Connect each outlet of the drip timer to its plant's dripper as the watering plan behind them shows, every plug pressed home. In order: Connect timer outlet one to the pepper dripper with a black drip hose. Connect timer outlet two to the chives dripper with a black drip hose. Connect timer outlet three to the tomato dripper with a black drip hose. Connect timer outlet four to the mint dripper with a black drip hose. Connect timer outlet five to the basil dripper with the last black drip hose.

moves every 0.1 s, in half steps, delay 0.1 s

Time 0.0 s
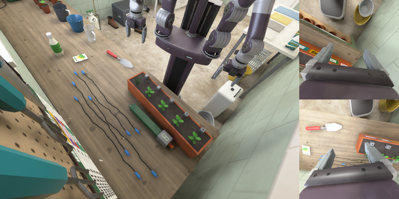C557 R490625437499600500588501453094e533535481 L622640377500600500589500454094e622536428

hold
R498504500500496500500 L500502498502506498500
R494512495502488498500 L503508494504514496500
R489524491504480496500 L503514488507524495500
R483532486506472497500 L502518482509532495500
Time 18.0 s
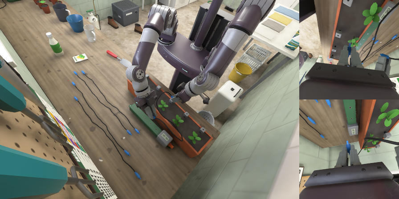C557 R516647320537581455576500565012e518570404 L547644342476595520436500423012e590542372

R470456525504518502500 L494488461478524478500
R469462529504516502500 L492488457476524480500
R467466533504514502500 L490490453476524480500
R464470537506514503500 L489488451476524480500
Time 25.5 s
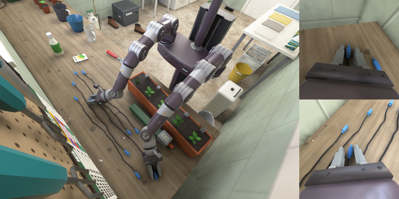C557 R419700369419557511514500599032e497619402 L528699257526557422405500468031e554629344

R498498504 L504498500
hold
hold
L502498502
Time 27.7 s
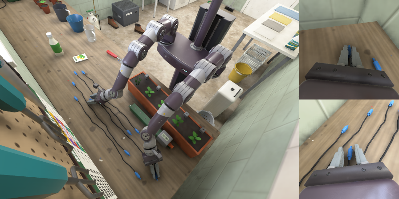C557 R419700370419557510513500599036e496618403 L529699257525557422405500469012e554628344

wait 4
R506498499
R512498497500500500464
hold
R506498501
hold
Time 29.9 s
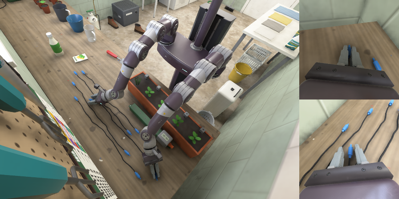C557 R420700369419557511513500599037e497618402 L529699257525557422405500469012e554628344

hold
hold
hold
R502498502500500500464
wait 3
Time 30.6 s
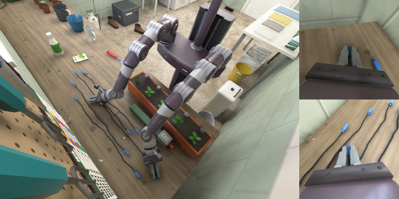C557 R420700369419557511513500599013e497618402 L529699257525557422405500469012e554628344

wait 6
R502498502500500500523
hold
hold
hold
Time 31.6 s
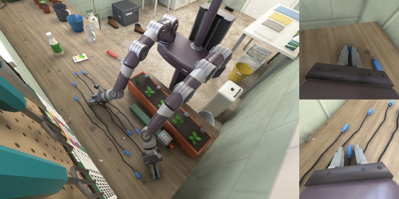C557 R420700369419557511513500599036e497618402 L529699257525557422405500469012e554628344

hold
hold
hold
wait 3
R500498502498500500465
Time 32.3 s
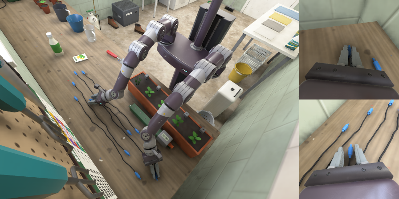C557 R420700369419557511513500599036e497618402 L529699257525557422405500469012e554628344

hold
hold
hold
hold
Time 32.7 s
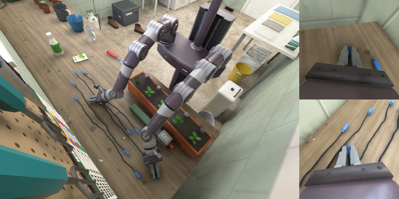C557 R420700369419558510513501599013e497618402 L529699257525557422405500469012e554628344

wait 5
R508474501500502500500 L497470506
R516448501500504496500 L493440511
R529430513499506490500 L493410515502500500500
R540426524497510486500 L495394516504500500500
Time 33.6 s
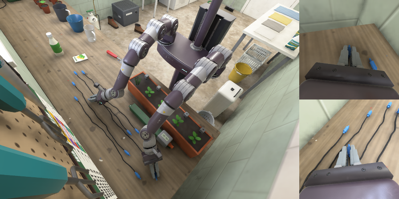C557 R422694369420559511514500599013e498607402 L527692258525557422405500470012e553615344

R551428535496516478500 L497384516506500501500
R558438542495520471500 L499388516506500501500
R560448542493522467500 L502400516508502503500
R561454538493524467500 L504410516508502503500
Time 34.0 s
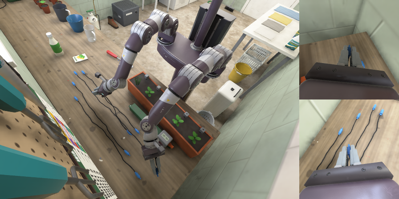C557 R433680376432572517525501597013e501586406 L526669261523560424404500471012e554594346

R561460530491524467500 L508422519508502501500
R562464524489524467500 L510432521508502501500
R560466520487522467500 L512440523508502503500
R561466514485522468500 L516444526508500503500
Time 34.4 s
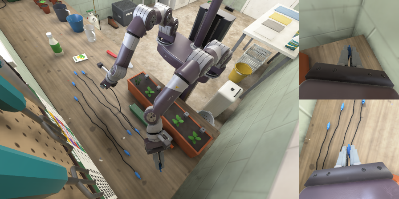C557 R445672381453586520541501591013e503573411 L528654265520565426404500473012e558579350

R562466506485522468500 L517450530508500503500
R562464498483522468500 L517456532510500503500
R563464490483522468500 L519462536512500503500
R562466484481522470500 L520466540514498503500
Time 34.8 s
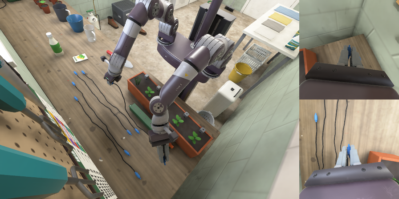C557 R458665382475596515555501584013e505565416 L531644271518569430403499474012e563568354

R563466476479522470500 L524470544514498503500
R565464470479520472500 L526474549516496503500
R568462462477520472500 L527478557518494504500
R569460452475520472500 L526482563522492506500
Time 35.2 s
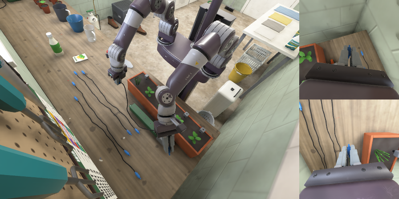C557 R471658376496600503567500574013e508559420 L535639281517576438404499472012e568559360

R572462440472518473500 L530488571526490506500
R573464430472516475500 L531494577527488509500
R573466424472512475500 L530498583531484511500
R570468420474510477500 L530502587533482513500
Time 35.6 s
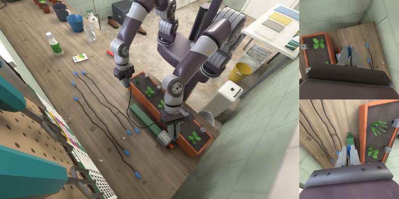C557 R485651363513598484576500565013e512557420 L541637296517587453406499465012e575551365

R566476422476506480500 L526506585535480513500
R559484425479504484500 L523508580533480515500
R553490431481502486500 L519508576533478515500
R550494436483498488500 L517510572533478517500
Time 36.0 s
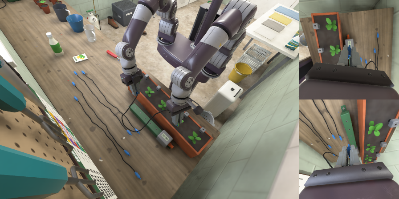C557 R498647347524592470579500562013e515559416 L546639313512596476412499452012e580547369

R548498442485496489500 L514510568530478519500
R543502446487496491500 L510508565528478519500
R541506450489494491500 L508508563528476519500
R538510453491494493500 L507510559526476521500
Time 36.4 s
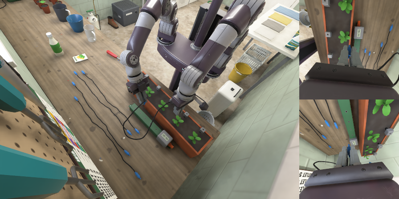C557 R507648335531587462577500564013e516564410 L549641326502600497421499439012e585544371

R536514457491492493500 L505510557524478522500
R534518461493492493500 L503510555524478524500
R534522463492490495500 L501508550524476524500
R533524467492490495500 L500508546522476524500
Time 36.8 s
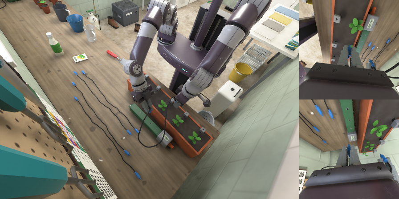C557 R515652325538584460573499568013e517571404 L550644337485598513433499426012e590543373

R531528471494490495500 L500510544522476526500
R529534473496488498500 L498512544520476526500
R526540476496488498500 L496514540517476528500
R526546480496488498500 L497518536516476528500
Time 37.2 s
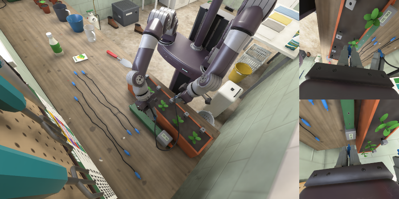C557 R521659319543582462567499574013e518581398 L549646346464591523447500415012e594543373

R521548488496490498500 L495524528512480523500
R515544493496492500500 L496526520507486515500
R506530497 L499518512503492508500
R502512500 L499508508
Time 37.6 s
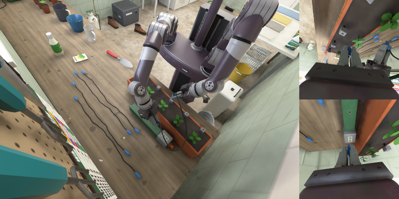C557 R525669316547581464561500579013e518589395 L548652351449583524458500409012e595546370

hold
L500498504500500500500
hold
hold
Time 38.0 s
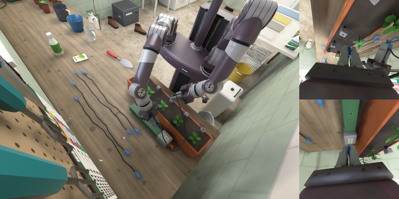C557 R525669316547580463562500579013e518589395 L548652351448582524459500409012e595546370

hold
hold
hold
R500498504 L500498504
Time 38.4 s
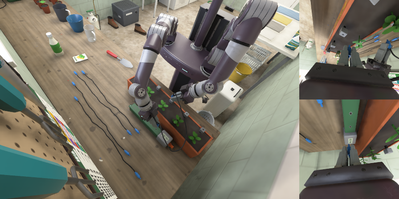C557 R525670316547580463562500579013e518589395 L548652351448582524459500409012e595546370

hold
hold
R501520510 L507508513
R502540516 L514516523
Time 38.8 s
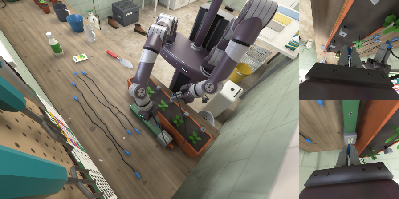C557 R525670316547580463562500579013e518590395 L548652351448582524459500409012e595546370

R502550520 L517520528
R500548520 L516518528
R501542514 L510518519
R501534510 L507518513
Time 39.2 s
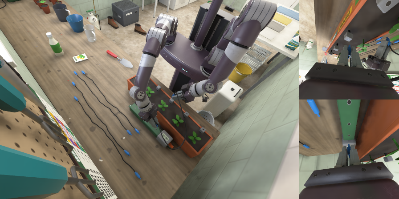C557 R525681319547580463561500579013e517594394 L552657356448582524459500409012e595548369

R499518506 L503512506
R500506504
hold
hold
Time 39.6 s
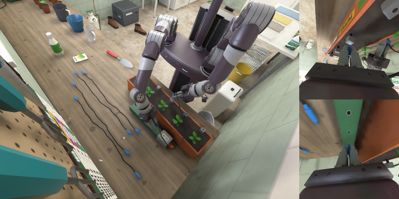C557 R525684320547581463561500579013e517596394 L552659357448582524459500409012e595549369

hold
R500498502
hold
hold
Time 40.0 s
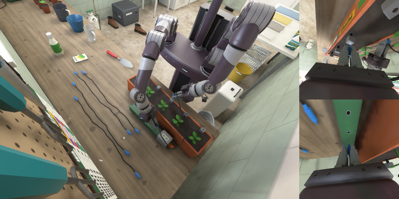C557 R525684320547581463561500579013e517596394 L552659357448582524459500409012e595549369

hold
hold
hold
hold
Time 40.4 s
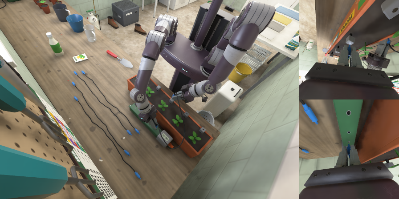C557 R525684320547581463561500579013e517596394 L552659357448582524459500409012e595549369

R506504501
R508508499
R508508501
R504502502
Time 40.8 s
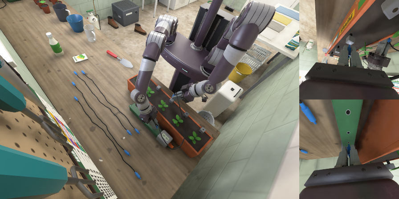C557 R527686319547581463561500579013e518597393 L552659357448582524459500409012e595549369

hold
hold
hold
R502500502 L502502502
R502502502 L502506502
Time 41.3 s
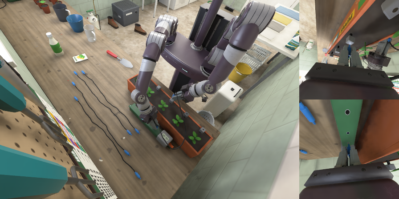C557 R527686319547581463561500579013e518597393 L552659357448582524459500409012e595549368

R502504502 L502508502
R500506502 L500506502
R500508502 L500508502
R500508502 L500508504
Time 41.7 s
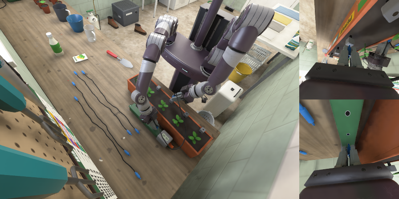C557 R527688319547580463561500579013e518599393 L552661357448582524459500409012e594550367

R502506504 L500506504
hold
hold
R502510502 L500508504
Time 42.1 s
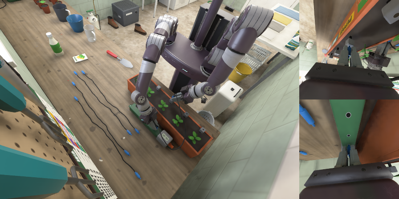C557 R527688319547580463562501579013e518599393 L552662357448582523459500409012e594551366

R502516502 L500516504
R502522502 L500520504
R502526502 L500522504
R502526502
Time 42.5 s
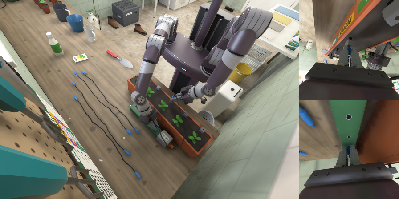C557 R527690319547580462562501579013e517602392 L552664357446581523459499409012e593553365

L500514504
hold
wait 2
R502510502 L500508504
R500504502 L500504504
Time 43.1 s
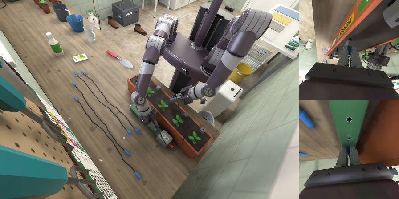C557 R527691319547580462561501579013e517602392 L552664357446581523459499409012e593553365

R500500502 L500500504
R500496502 L500496504
hold
hold
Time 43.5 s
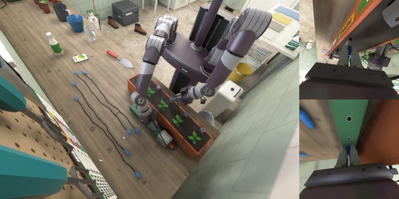C557 R527690319547580464561500579013e518601392 L552664357448582524459500409012e593552366

hold
R500496504500500500521 L502496504500500502521
hold
R500498504
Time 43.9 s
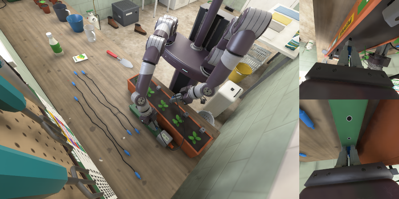C557 R527690319547581464561500579032e518601392 L552663357448582524459500409034e594552366

L500500502
hold
hold
hold
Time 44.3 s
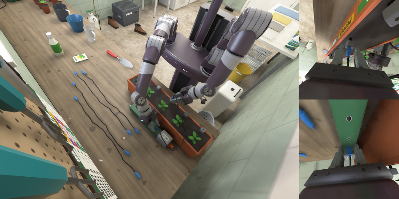C557 R527690319547581464561500579034e518601392 L552664357447582524459500409033e594552365

R498496504 L502496502
R480486516500500502500 L518480498498502498500
R459474528504500504500 L537462493499506494500
R432472542507500511500 L549442495495512489500
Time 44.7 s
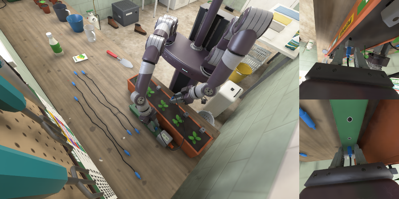C557 R524689321546581464561500579034e516598394 L555661356448582524458500409033e596549368

R411476550512500517500 L550430501492518483500
R400486555516500522500 L537430508490522481500
R398494555520498524500 L523436514488526479500
R402500555520498524500 L504444518486530479500
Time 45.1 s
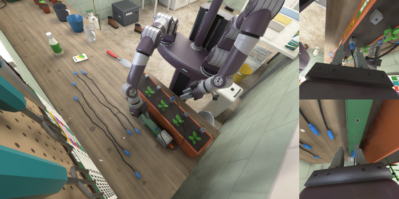C557 R506685331536589472561501579034e509592398 L564647356461589524446499416033e602539382

R409502554520498526500 L490450521486532479500
R412502556520498526500 L478460524486530481500e499482534
R416502558520498526500 L468466525483530484500
R418502561518496526500 L452474524483532486500
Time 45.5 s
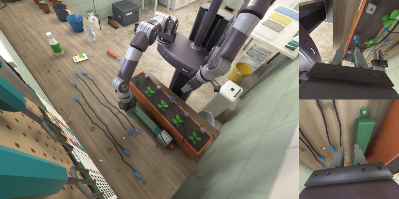C557 R487685342520597485560500580034e504590401 L561638360480596520429500430033e602536391

R418502565518496526503 L442482523483532486503
R417500569518496524500 L428492519483530488500
R419500573518496524500 L418500518483530490500
R418498579516496526500 L408510516483530490500
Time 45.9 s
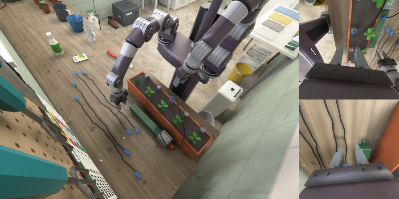C557 R470686356504600497558500582037e500588405 L548635364494599510415500448036e595536390

R418496581516494526500 L401518509483530492503
R420494581516494524500 L397528502482528494500
R422494581516494522500 L398534497482524496500
R424492579514492521500 L401540489482522496500
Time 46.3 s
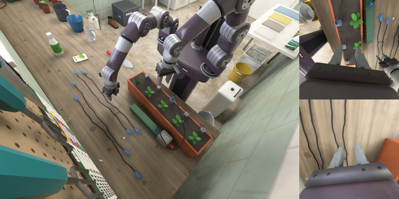C557 R453685372488599507555500584037e495585410 L527639365502600498406501467039e576543387

R426494578514492521503 L403546483482520498504
R425494575514492523500 L408552475480516498500
R423494577512492523500 L413556468480514498500
R419494577512492523500 L420560458478514498500
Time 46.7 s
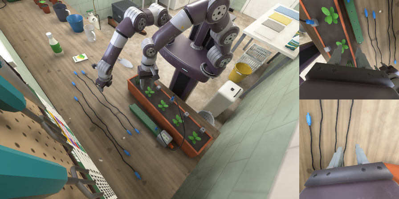C557 R437685388473595515549500587040e490583416 L506649361504599484402501480043e557556385

R417494575514492523500 L426564451476512500500
R413498572514492525500 L435566442474508500500
R411500570514490527500 L444568435474506500500
R407500568513490529500 L455568427472506499500
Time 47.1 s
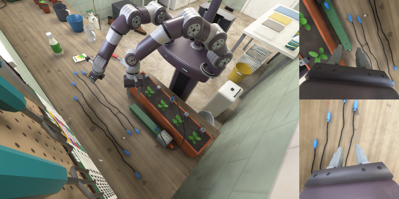C557 R419685404457588521544500590040e484586423 L491663350505594467401501487043e543573383

R404502565513490529500 L465568422472504499500
R402504559511490529500 L480566418470500499500
R400508555511490531500 L492566413468498499500
R399512549513490533500 L505566408466498499500
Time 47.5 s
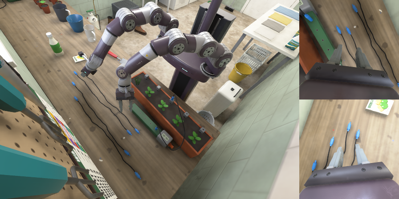C557 R398686417440576524537500593040e477596429 L483677334507586449401501488043e535593379

R404516543511490533500 L515562409468498499500
R423518533509492529500 L521552426472498499500
R446518521506494521500 L523540448480498498500
R471510511503496512500 L517524469488498499500
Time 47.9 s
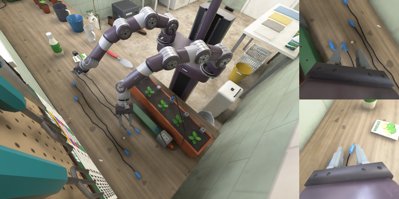C557 R380691425425561526532500595040e473613433 L485689317509573433401500486043e534609374

R489500505501498508500 L511510485
R500498502
hold
hold
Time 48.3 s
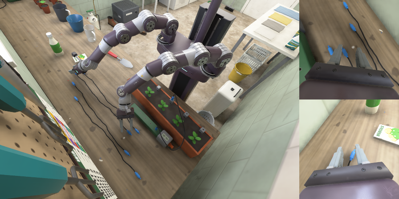C557 R377692427422558525531500595040e473616434 L486691315510571430401500486043e534611374

hold
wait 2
R506494499 L508500499
R506494497 L508500497
R506496499
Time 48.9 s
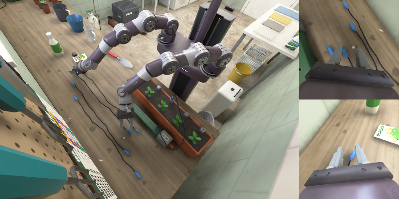C557 R377692426422557525531500595040e473615434 L487691314510571430401500486043e534611374

hold
hold
R517510494 L506514499498502500503
R528522484 L510532497e496524496
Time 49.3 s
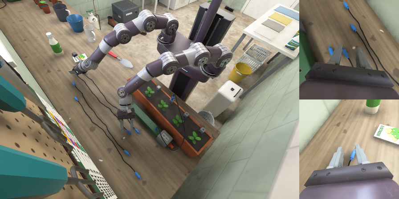C557 R378693426422557525531500595040e473616433 L487692314510571430401500486045e534611373

R523528486 L510536497
R515526493 L506528499
R508524499 L504520500
R504518500 L504518500
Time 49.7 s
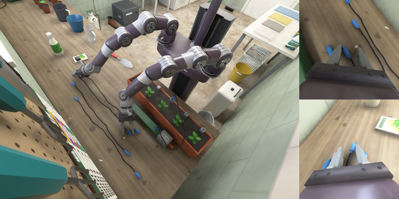C557 R381699424422558525531500595040e474620432 L488699313510570430401500486046e534617373

R504508500 L504510500
R504502500 L504508500
R502500498
hold
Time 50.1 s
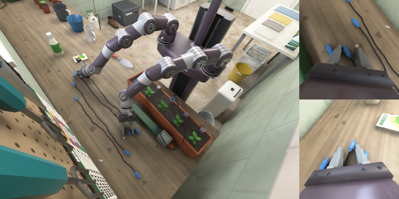C557 R381700424422557525531500595040e474622432 L488700314509570429401500486046e534618373

hold
L504504500502500500460
L504500500502500500460
L504500500502500500460
L504500498502500500483
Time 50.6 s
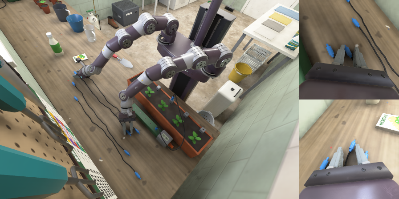C557 R381700424422557525531500595040e475622432 L488700314510570429401500486012e534617373

hold
hold
hold
R502498500500498500461 L495498506
L491496513
